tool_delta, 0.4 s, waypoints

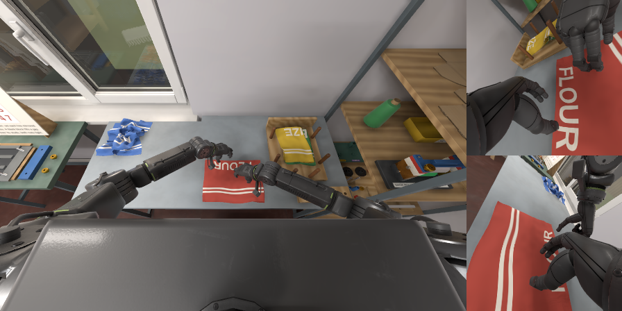R 45 696 248, 0 100 1, -84 -1 55, 46, tips 13 10 104, 20 68 106, 5 68 105, -9 34 55, -18 33 50. L -45 696 354, -1 100 0, -84 0 -55, 46, tips 13 -10 105, 20 -69 106, 5 -69 105, -8 -34 56, -18 -33 50. Base. Head 0 62. Camera 760, 0 88 47, 100 0 0

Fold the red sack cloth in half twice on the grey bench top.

R571498507501501438499t500500500i500500500m500500500r500500499l500500500 L526475508501500562501t500501500m500500500r500500500l500500500 B500500500
